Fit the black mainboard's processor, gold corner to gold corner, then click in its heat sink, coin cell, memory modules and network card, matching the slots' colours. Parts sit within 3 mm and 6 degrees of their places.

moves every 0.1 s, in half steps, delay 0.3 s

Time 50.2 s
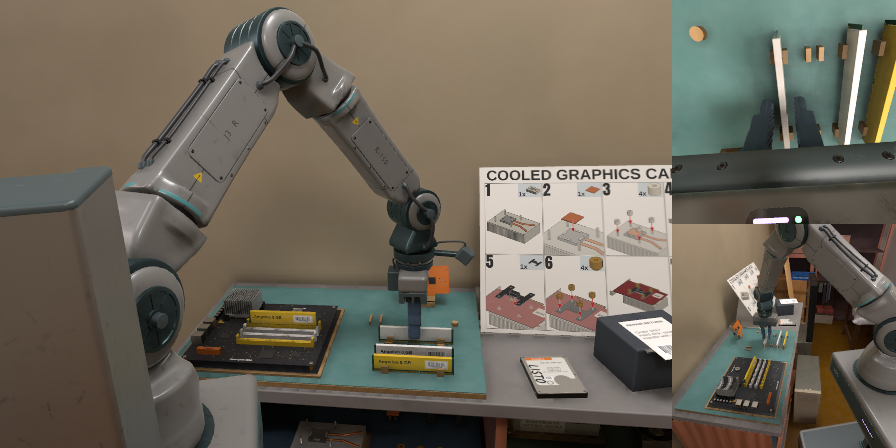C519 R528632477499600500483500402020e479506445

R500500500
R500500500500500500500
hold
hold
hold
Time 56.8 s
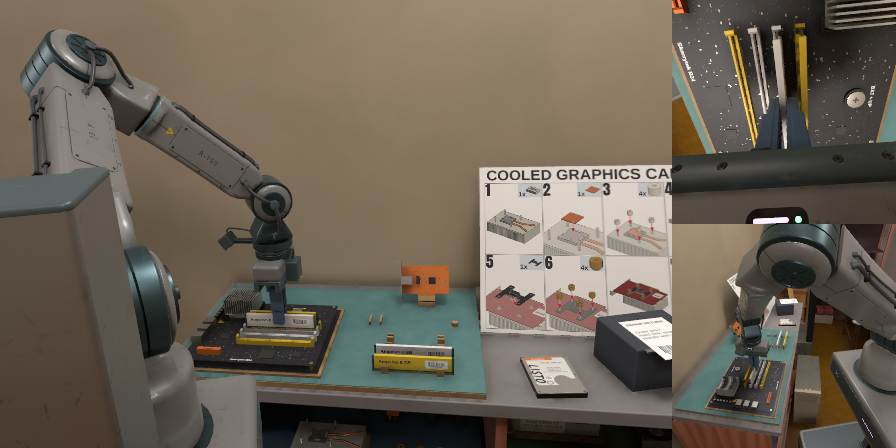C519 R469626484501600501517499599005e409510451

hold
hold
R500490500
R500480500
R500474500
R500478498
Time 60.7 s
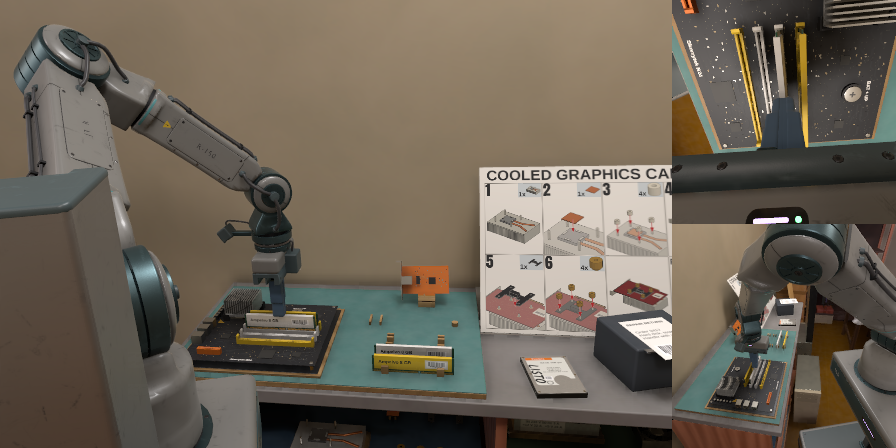C519 R469623483501600501517499599000e408508450

R500496502
R500490502
hold
hold
hold
hold
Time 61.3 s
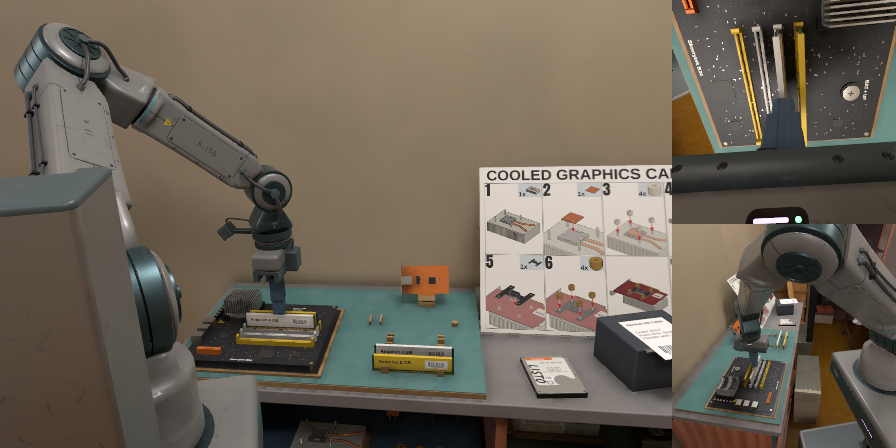C519 R469621484501600500517500599000e408507449

R500502498500500500510
hold
hold
hold
hold
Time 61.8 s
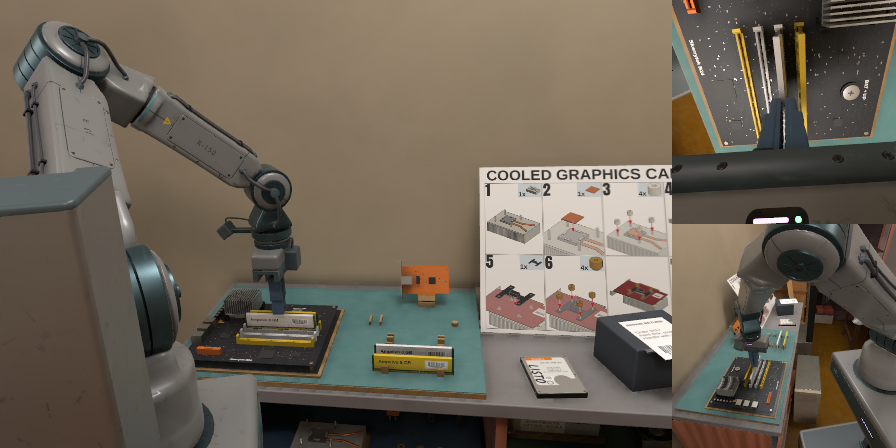C519 R469621483501600500517500599010e408507449

hold
R500510500
R500520500
R500524500
R500522500
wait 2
R500500500
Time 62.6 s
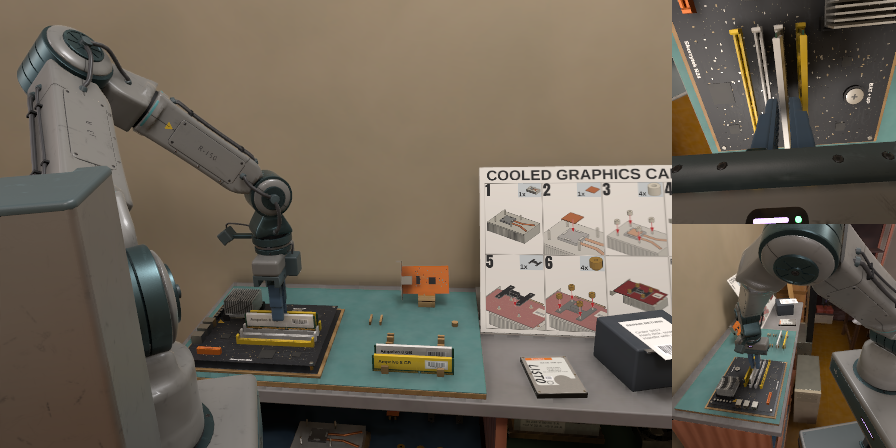C519 R469624483501600500517500599010e408508450

R500502500500500500490
R500502502
hold
hold
hold
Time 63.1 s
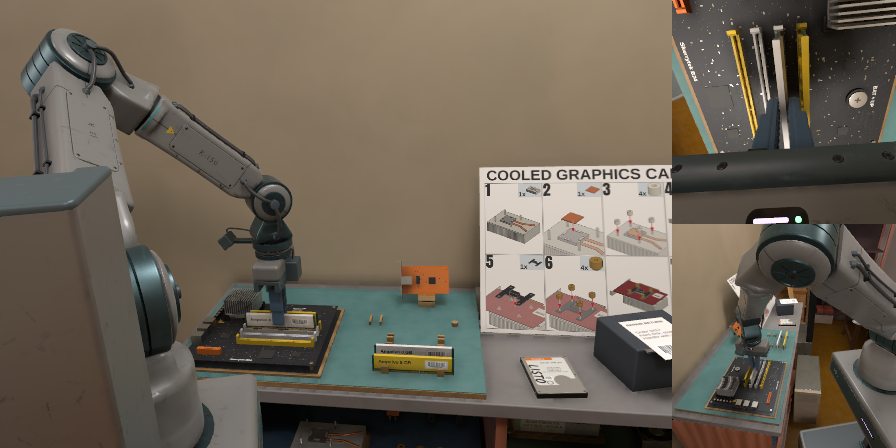C519 R469626483501600500517500599005e409509451

hold
R500504500
R500508500
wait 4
R500508502
hold
hold
R500512502
R500516502
R500520500
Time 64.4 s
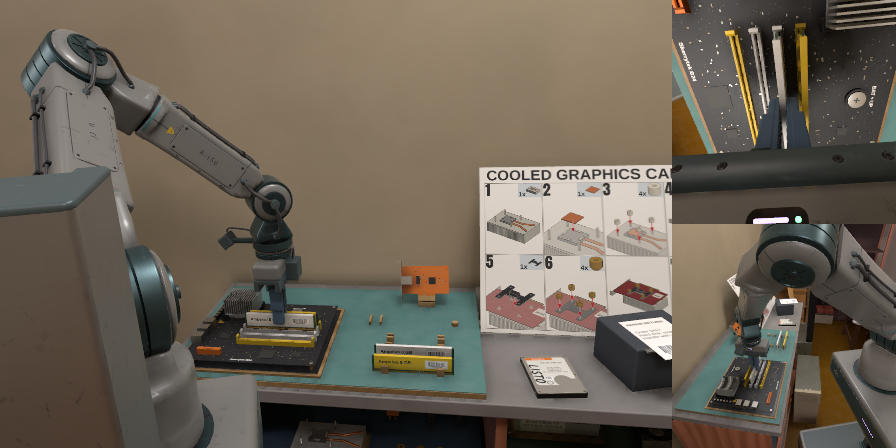C519 R469626484501600500517500599005e409510451

R500524500
R500526500
R500530500e498520514
R500530500
R500524500
R500524500
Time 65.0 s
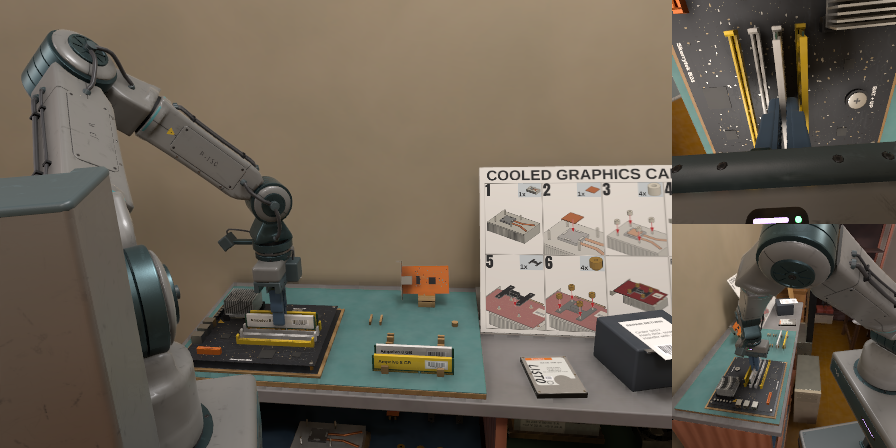C519 R469627484501600501517499599005e409510452

hold
hold
R500512500
R500502500
R500498500
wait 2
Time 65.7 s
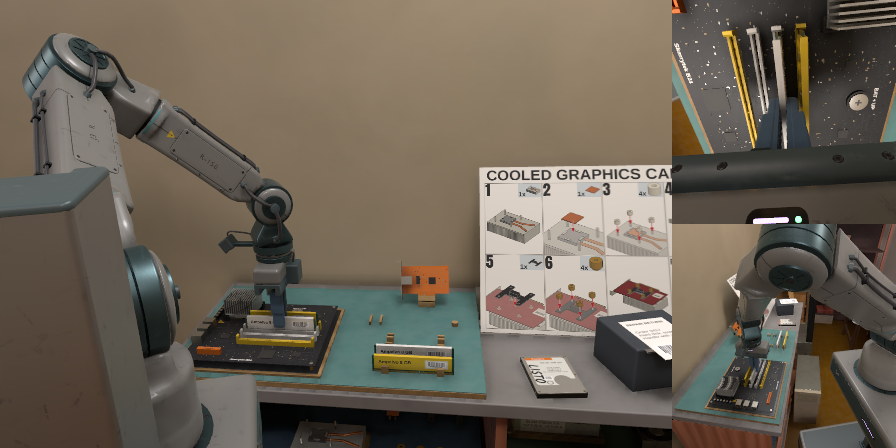C519 R469628484501600500517500599005e409511452

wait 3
R500496500
hold
hold
R500498500500500500510
R500498500500500500505
R500500500
hold
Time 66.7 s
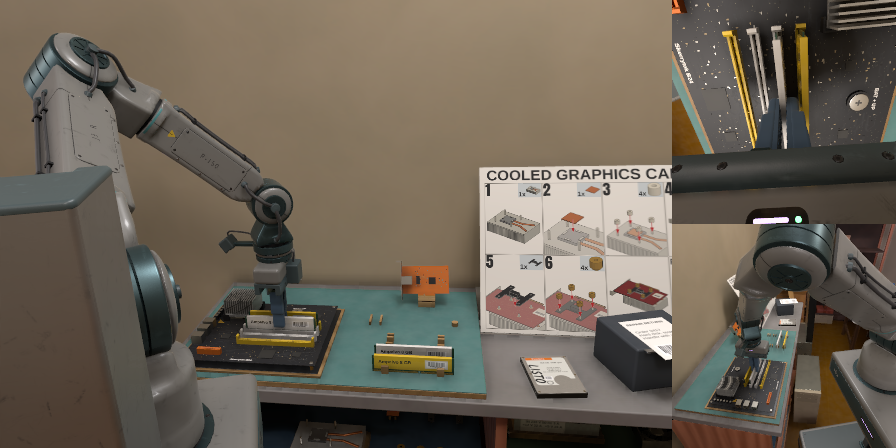C519 R469628484501600500517500599007e409511452

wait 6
R500502500
hold
hold
hold
R500474498
